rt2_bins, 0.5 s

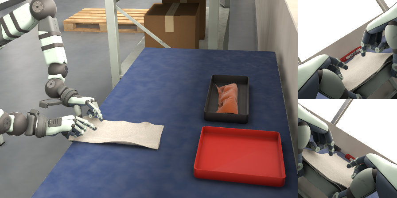R 563 -14 7, 51 42 -75, 81 7 59, 47, tips 13 -1 104, 13 81 106, 5 36 63, -8 34 56. L 563 56 6, 51 -41 -75, -81 7 -59, 49, tips 12 3 104, 12 -79 105, 5 -37 62, -8 -34 55. Base. Camera 1026 -944 606, -24 87 -43, 97 24 -4

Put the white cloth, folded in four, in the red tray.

0 122 128 132 128 128 128 144 128 132 128 128 124 128 128 128 128 128 128 128 122 128 132 128 128 128 119 128 128 128 128 135 128 128 128 128 128 128 128 128 128 128
